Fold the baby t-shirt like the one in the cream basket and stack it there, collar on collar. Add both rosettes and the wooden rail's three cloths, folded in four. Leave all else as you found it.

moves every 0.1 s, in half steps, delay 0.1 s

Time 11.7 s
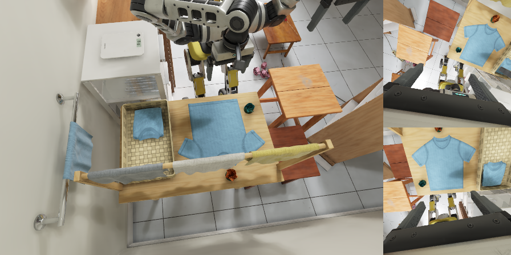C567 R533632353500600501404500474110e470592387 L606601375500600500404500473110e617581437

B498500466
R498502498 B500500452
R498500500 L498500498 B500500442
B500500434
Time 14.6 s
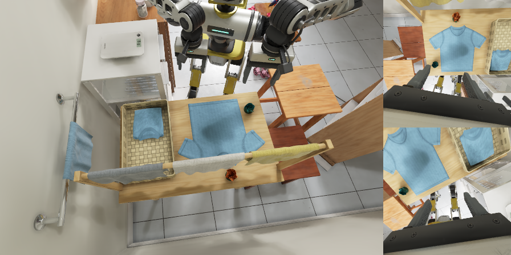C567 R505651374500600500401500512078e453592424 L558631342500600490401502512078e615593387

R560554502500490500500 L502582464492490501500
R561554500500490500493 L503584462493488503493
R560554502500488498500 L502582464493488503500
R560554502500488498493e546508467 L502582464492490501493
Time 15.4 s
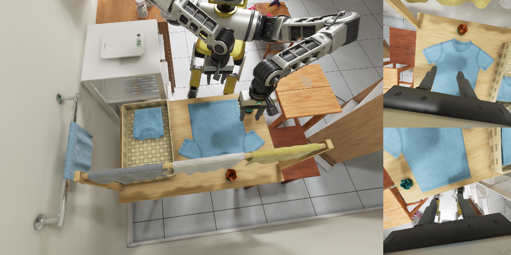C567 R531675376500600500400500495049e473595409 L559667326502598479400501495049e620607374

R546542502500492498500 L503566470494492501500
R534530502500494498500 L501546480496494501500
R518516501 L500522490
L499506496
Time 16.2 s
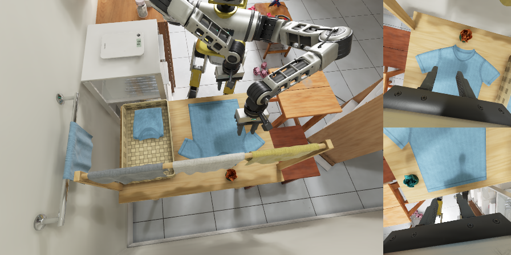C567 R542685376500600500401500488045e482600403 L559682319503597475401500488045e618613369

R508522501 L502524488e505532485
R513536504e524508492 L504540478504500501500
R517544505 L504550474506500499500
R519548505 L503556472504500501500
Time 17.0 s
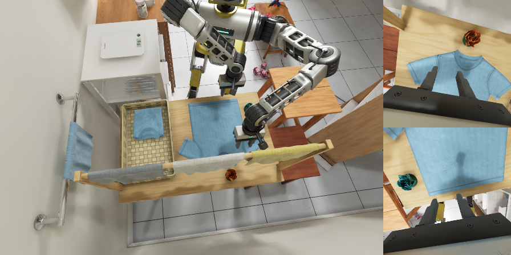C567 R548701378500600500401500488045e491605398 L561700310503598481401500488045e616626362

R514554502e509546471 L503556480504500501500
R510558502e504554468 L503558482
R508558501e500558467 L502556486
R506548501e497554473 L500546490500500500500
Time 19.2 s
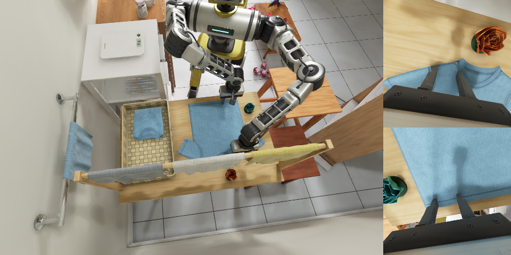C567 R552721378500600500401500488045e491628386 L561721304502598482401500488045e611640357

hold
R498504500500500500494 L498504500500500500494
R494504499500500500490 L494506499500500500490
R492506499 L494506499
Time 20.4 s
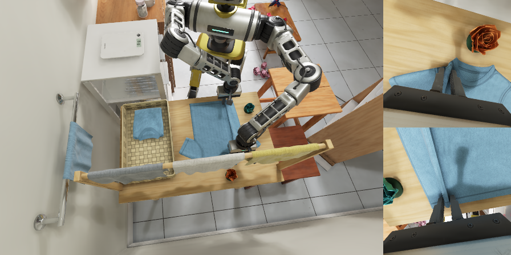C567 R549721378501600500401501488010e488628386 L558721304502598483401500487010e609641356

R492506499502500500495 L492506499500500500495
R490506498502500500495 L492506499500500500495
R490506498 L492506501
hold
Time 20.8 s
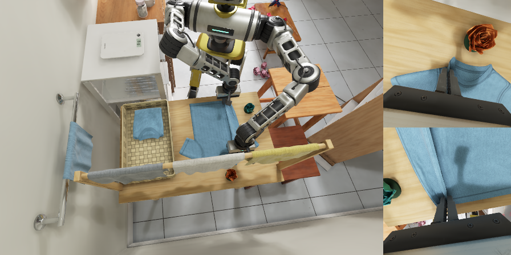C567 R548721378501600500401501488004e487628386 L557721304502598482401500487004e607641356

hold
L498506500502502500490
hold
L500506500500500500500
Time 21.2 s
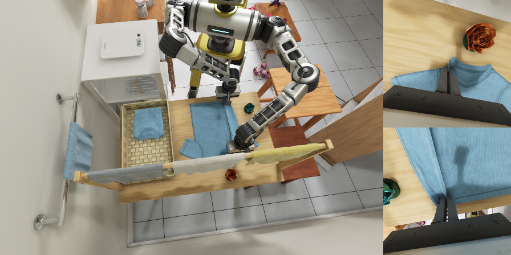C567 R547721378500600500401500488004e486628386 L556721304502599483401500488004e607641356

hold
hold
R496496501 L498496500
R492484501 L494484499
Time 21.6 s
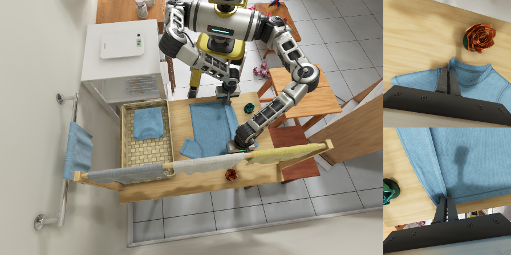C567 R547721378500600500401500488004e486628386 L556721304502598483401500488004e607641356

R492470501 L490468496
R489460502 L489458496
R486458500 L486456498
R480460499 L482460497e486478502
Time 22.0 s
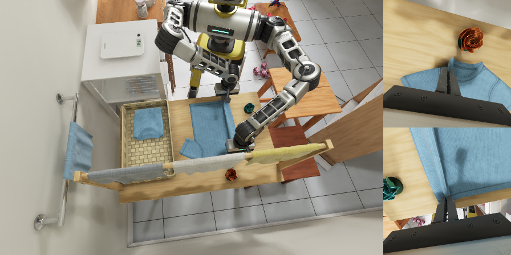C567 R545714378500600500401500488004e483625387 L554714303502598483401500488004e606639356

R476462498 L476462496
R470466497 L470464497
R466468496 L466466496
R464468496 L464468496
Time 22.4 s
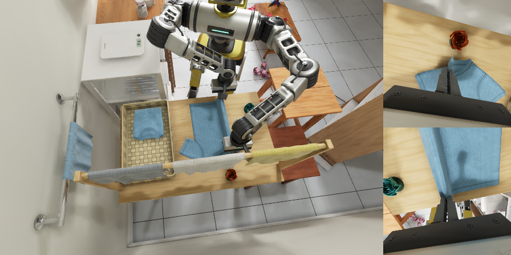C567 R539706377500600500401500488004e477620389 L549706303502598483401500488004e603635356

R464468496e464478518 L463468493
R464468496 L463470493
R464470496 L464470496
R464472496 L464470496
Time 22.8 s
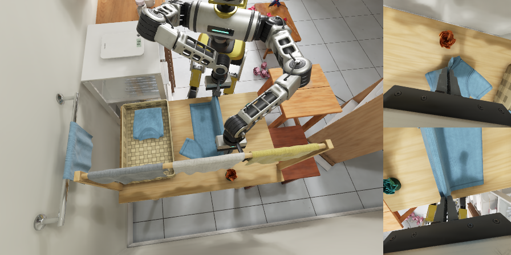C567 R532699376500600500401500488004e469616393 L541699302502599483401500488004e595633356

R464472496 L464472496
R462472495 L462472495
R462474495 L462474495
R462474495 L462474495
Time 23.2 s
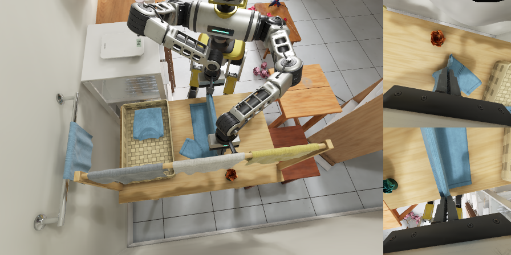C567 R524693375500600500401500488004e461614397 L533693301502598483401500488004e587632357

R460474495 L462474495
R462474495e469488525 L462474495
R470478497 L468480494
R478486498 L478486496
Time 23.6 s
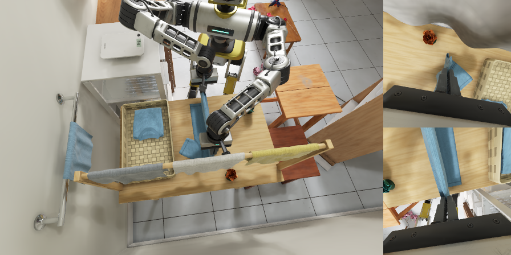C567 R516688374500600500401500488004e453612402 L525687300502598483401500488004e577633358

R488494500 L490492498
R496498499
L500500498
hold
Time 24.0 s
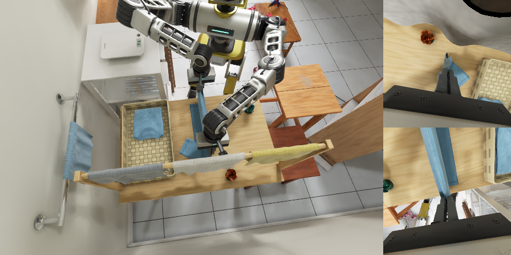C567 R513686374500600500401500488004e451612404 L523686299502598483401500488004e573633359

hold
hold
hold
L500500500
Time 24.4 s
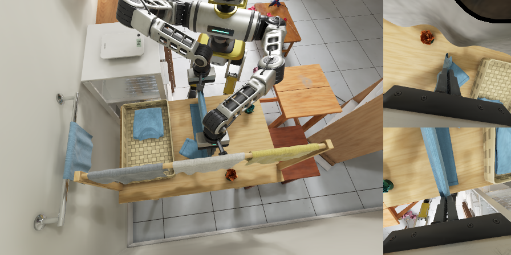C567 R513686374500600500401500488004e451612404 L523686299502598483401500488004e573633359

hold
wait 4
R504508501 L504508501
R508518501 L508518501e513498496
R512530502 L512530502e517500495
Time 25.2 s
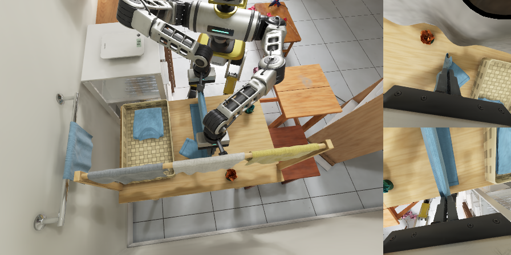C567 R514687374500600500401500488004e451612403 L523687299502598483401500488004e574633359

R514536502 L514536500
R518538503 L516538501500500502500
R518536503500500502500 L520538501
R520536503499500504500 L522536504499500504500
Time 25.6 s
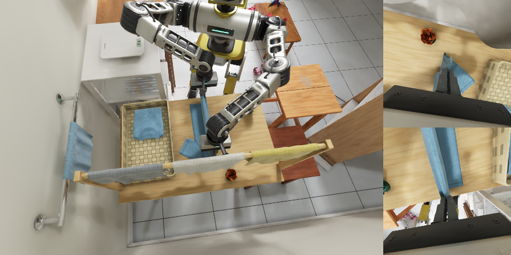C567 R517695375500600500401500488004e454614400 L526694300502598483401499488004e578634358

R524536502499500504500 L522534502499500504500
R526534503499500504500 L526534503499500504500
R526532503499500504500 L526534503499500506500
R528530503499500506500e542504483 L528530503499500506500
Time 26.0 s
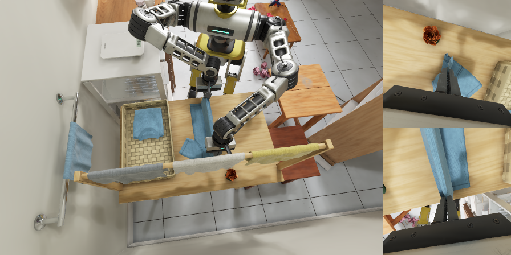C567 R522703375496600500401496488004e461617395 L532702300499598482401497488004e586636356

R530528505499500506500e546504484 L528528503501500506500
R530528505499500506500e544508483 L530528503501500506500
R530528503499500504500e544512483 L530528503499500506500
R532526504499500504500 L532526504499500506500
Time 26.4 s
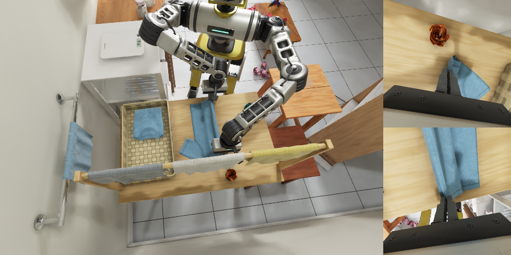C567 R529709376492600499401492488004e470619391 L538708301494598482401492488004e595638355

R534524504499500506500 L534524504499500506500
R534522504499500506500 L534524504499500506500e540502505
R533520506499500506500 L534522504499500506500
R535518506499500506500 L536516504499500506500
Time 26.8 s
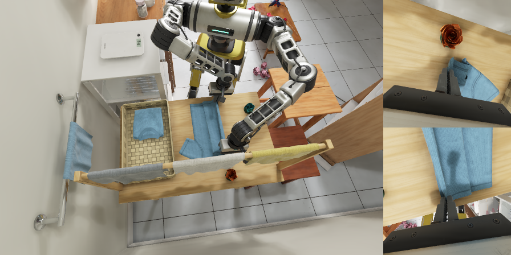C567 R536714377488599498401488488004e480622388 L545714302490598481401488488004e603640356

R538516505499500506500 L538516505501500506500
R538516505501500506500 L538516505501500506500
R538514505499500506500e541522495 L536514504499500506500
R532512504499500506500e529524495 L530510503499500506500
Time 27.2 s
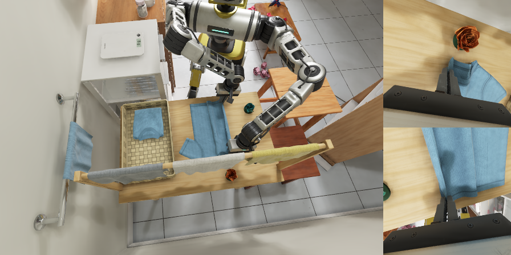C567 R544718378483599498402483488004e491625387 L553717303486597481402483488004e612641357

R522508504e517524495 L522508502
R510504502e507514497
Re502506498 L504502501
hold
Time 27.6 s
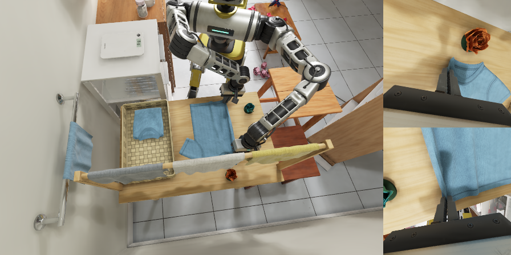C567 R548719378481598498403481488004e495630386 L557719303484597481402481488004e617642359

hold
R506502501 L504500501
R510502502e503514496 L510500500
R512500502e501520494 L514500500
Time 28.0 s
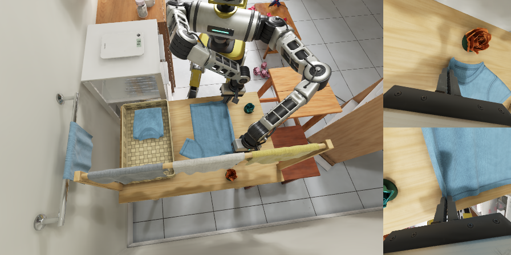C567 R549719378481598498403481488004e496630386 L558719304484597481402482488004e618642359

R512500502e501516496 L512500500
Re502510498
hold
hold
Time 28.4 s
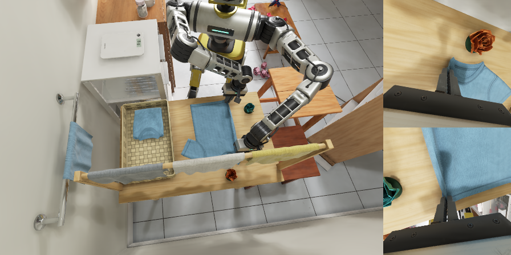C567 R551719379481598498403481488004e496633385 L560719304484597481402481488004e620642360

hold
R502500500500500500505 L502500500500500500510
R504500501500500498512 L504500501500500500512
R504500501 L506498501498500498500
R504498499500500498511 L506496501498500498511
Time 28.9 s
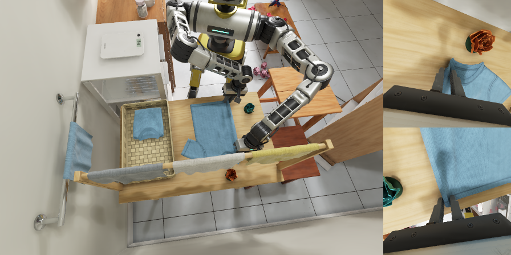C567 R551719379482598498402482488016e496634385 L560719304484597481402482488016e620642360

R506488499501500496500 L506490501501500496500
R508478501501500492510 L506480501501500492510
R502466500500500490500 L500466500502500490500
R496458499500500488508 L496456501502500488508e482470499
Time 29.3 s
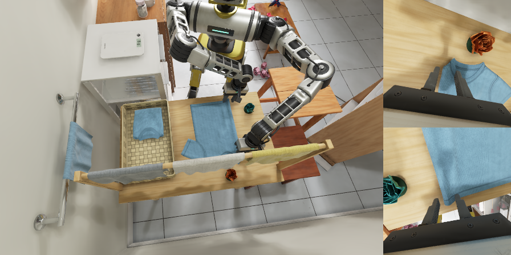C567 R552717379485599498402485488037e495633385 L562716304487597481402485488037e620640360

R488454498502500488500 L488454500502500488500e474468497
R482456497502500488500 L482456497502500488500
R476462498501500492500 L476464496502500490500
R472468497501500494500 L472468497501500494500
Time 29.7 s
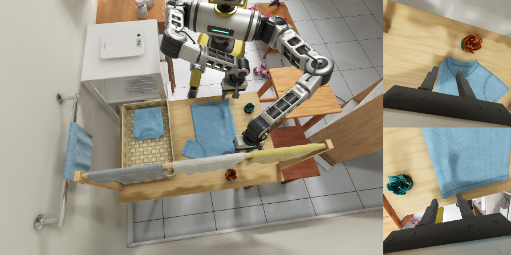C567 R550707378494600499401494488045e486628386 L559707304496598482401493488045e615635359

R466472496501500496500 L464472498501500496500
R460474495501500496500 L458472495501500496500
R456474494 L456474494501500496500
R456476494501500496500 L458476495499500496500
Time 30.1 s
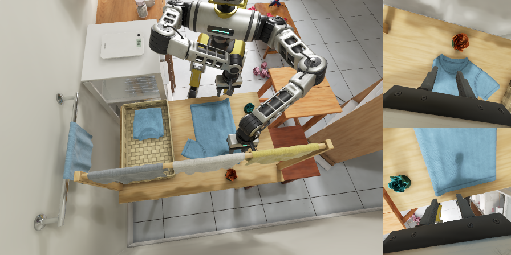C567 R543701378498600499401498488045e476625388 L552700303500599483401498488045e606632358

R464480496 L464482496
R474486497 L474486497500500498500
R488494500 L488494498
hold
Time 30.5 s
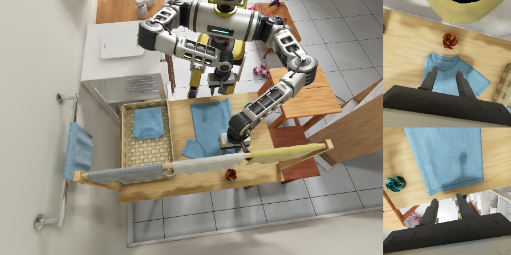C567 R535697377500600500401500488045e467624390 L544696302502598483401500488045e598631357

L500500500
hold
L500500500
R492508497 L492508497
R481518495 L482518497498500500500
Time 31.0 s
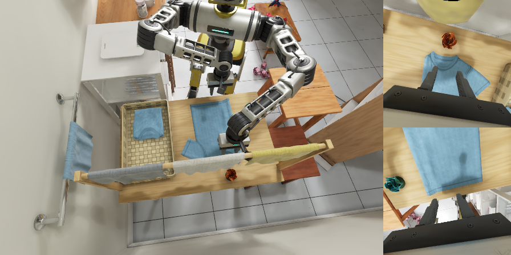C567 R535696377500600500401500488045e466623390 L544696302502598483401500488045e598631357

R468528494 L468530496e468512496
R459534493 L460538495498500500500e456516496
R457538492 L456540494
R457540492 L456540494498500500500
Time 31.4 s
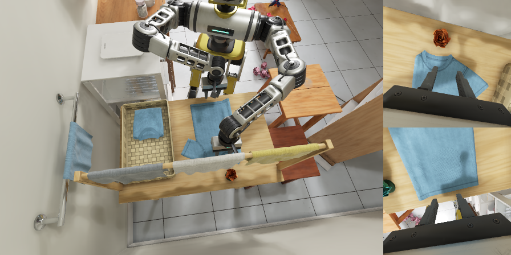C567 R527703375500600500401500488045e461626391 L537703301502598482401500488045e591634356

R461542493 L460540495496500499500
R465542494e475514506 L464544496
R472546497 L472548497
R478548496 L480548497498500502500
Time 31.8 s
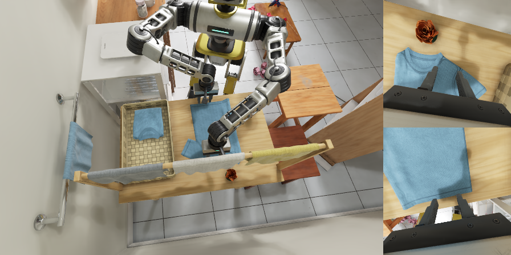C567 R519712374500600500401500488045e455631392 L528712300503598480401500488045e582641356

R486542498 L486540498
R492530499 L490530498
R496516499 L496516499
hold
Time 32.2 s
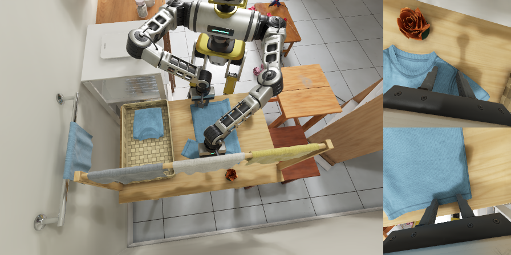C567 R516720374500600500401500488045e453635392 L526720299502598479401500488045e577647356

R500500500
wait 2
R500502500 L500502500
R500506500 L500506500
R500508500 L500508500
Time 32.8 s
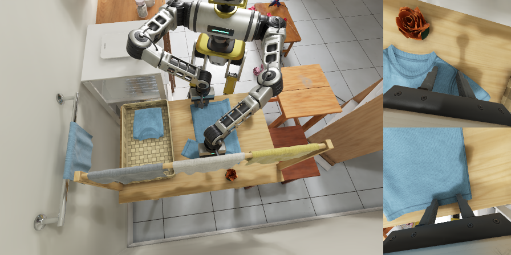C567 R516720373500600500401500488045e453636391 L526720299502598479401500488045e577647356

R500506500 L500508500
R500504500
hold
R500504500
hold
R500504500500500498494 L500506500500500500495
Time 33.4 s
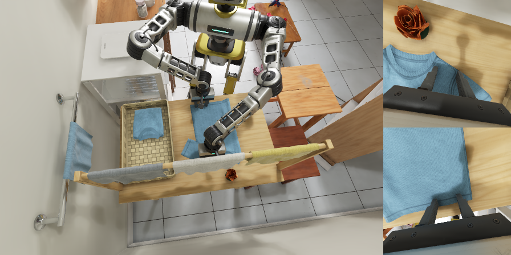C567 R516721373500600500401500488045e453636391 L526721299502598479401500488045e577648356

R502504500 L502506500
R506506501500500500493 L504506501500500500494
R508506501 L508506501
R508504501502500500494 L508506501502500498494
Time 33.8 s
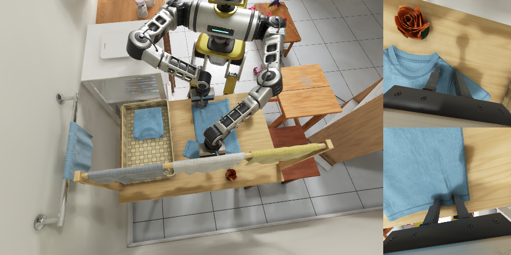C567 R517721373500600499401500488033e454636391 L526721299502598479401500488034e578648356

R508504501 L508506501
R508506501500500500494 L508506501500500500494
R508504501 L510506500
R508504501500500500494 L510506500500500500494
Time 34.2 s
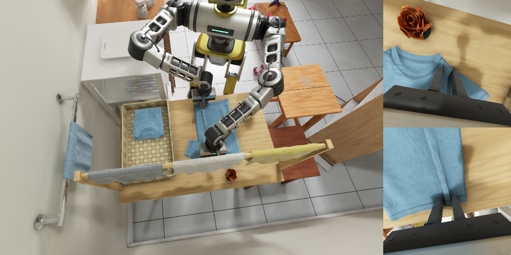C567 R518721374500600500401500488022e455636390 L527721300502598479401500488022e579647356

R508506501 L508506501
R508504501500500498494 L510506502502500500495
R508504501 L510506500
R508506501502500500495 L508506499500500498495
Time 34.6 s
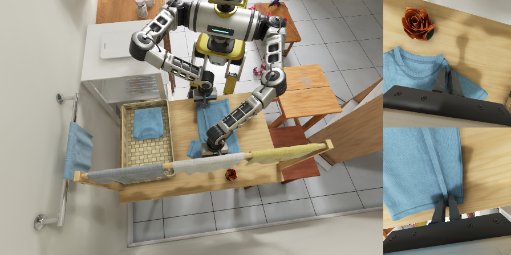C567 R520721374500600499401500488010e456637390 L529721300502598479401500488011e581647355

R508506501502500500495 L508506501500500498495
R508504503 L508506501
hold
hold
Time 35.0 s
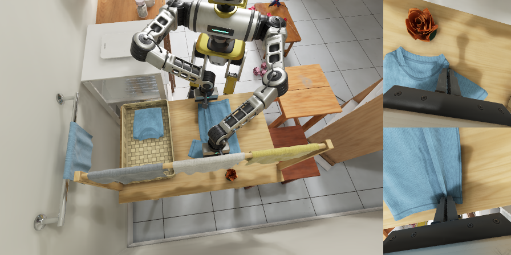C567 R521721374500600500401500488004e457637389 L530721300502598479401500488004e582647355

hold
hold
R504496501 L506496499
R506484503 L508484499e504480501
R508468503 L508466499e512472502
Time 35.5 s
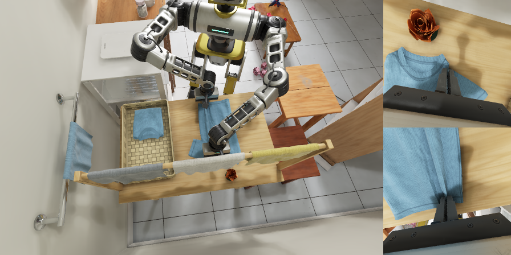C567 R522721374500600500401500488004e457637389 L531720300503598480401500488004e583646355

R510458504 L510456500e514472500
R516456503 L516456499
R522460504 L522460502
R528462503 L528462503
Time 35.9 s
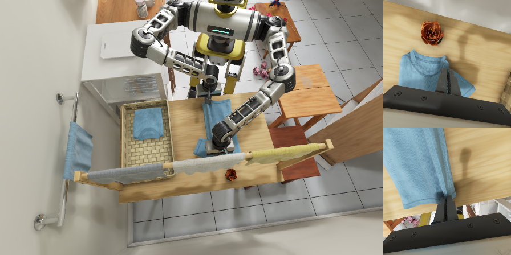C567 R524712375500600500401500488004e458632390 L534712300503598479401500488004e586640355

R534464504 L532462504
R536466504 L536466504
R538468505e531476497 L538468505
R538468505e533478498 L540468505
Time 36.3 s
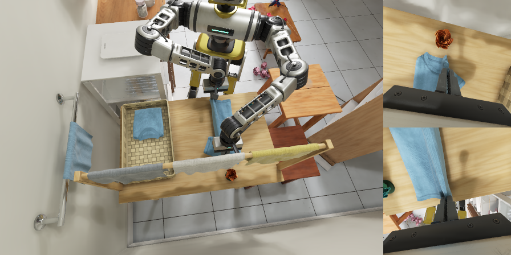C567 R531704376500600500401500488004e463629389 L541704301503598479401500488004e593635356

R540468505 L540468505
R538470505 L538470505
R538472505 L538472505
R540472505 L538472505
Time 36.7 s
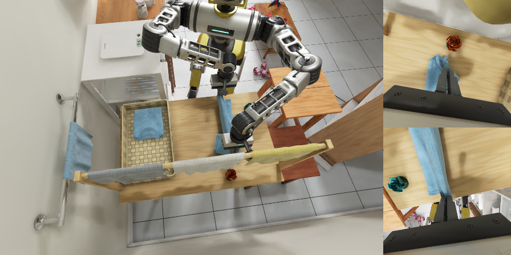C567 R540697377500600500401500488004e470625389 L549697302503598479401500488004e602631357

R540474505 L540472505e534480512
R540474505 L540474503e534480514
R540474505 L540476503
R532478504 L532480504
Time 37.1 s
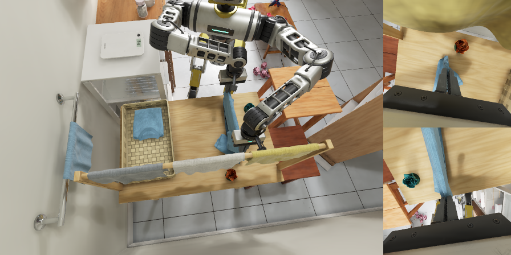C567 R548692378500600500401500488004e478622388 L558691303503598479401500488004e610627360

R522486504 L522484504
R512494502 L510492502
R504498501
hold
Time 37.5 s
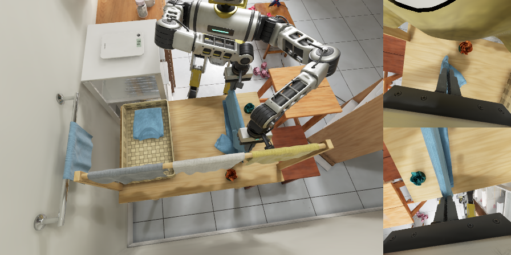C567 R553689378500600500401500488004e482621388 L562688304503598480401500488004e614626362

L500500500
hold
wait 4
R496508499 L496508499
R492518499 L492518499
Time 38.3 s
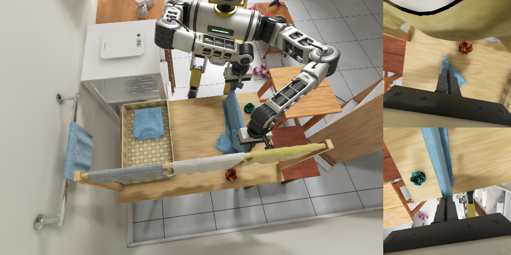C567 R552689378500600500401500488004e482621388 L562688304503598480401500488004e614626362

R488530498 L488530498
R484536499 L484538497
R480538499500500498500 L480540499
R478538496501500496500 L478538498501500496500
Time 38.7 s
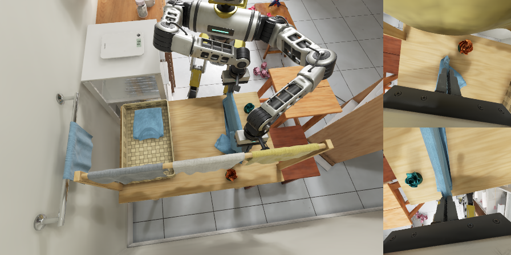C567 R550695378500600500401500488004e480624388 L559694303503598480401500488004e612628360

R476536496501500496500 L478534496
R474534497501500494500 L474534497499500496500
R474534497499500494500 L472534497499500494500e461510491
R472532497501500496500 L472534497501500494500e457512490
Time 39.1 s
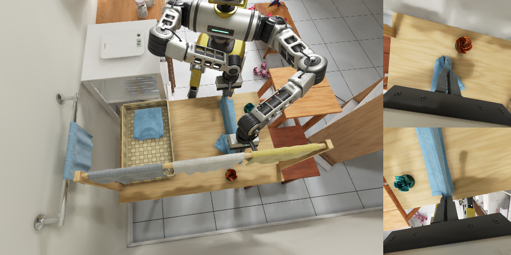C567 R545702377503600501401503488004e474628387 L554702303505598480401503488004e606632358

R470530497501500494500 L472530497501500494500
R470530497501500494500 L470530497501500494500
R468528496501500494500e462510508 L468528496499500494500
R468526496501500492500 L466528496499500494500
